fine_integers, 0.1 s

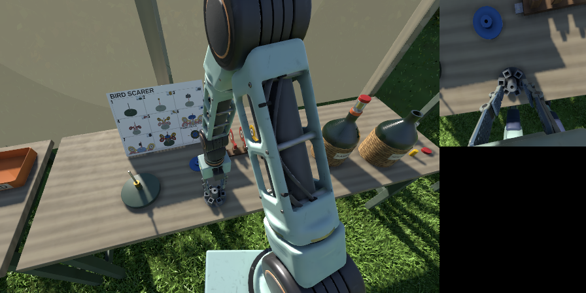R 362 150 86, 0 0 -100, 33 -95 0, 50. Base. Camera -4 134 772, 63 0 -77, -1 -100 0
36216,15002,8595,-30942,-5193,-24,5008,0,0,0

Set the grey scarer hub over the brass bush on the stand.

36148,15048,7002,-30946,-5198,-15,5008,0,-1,0
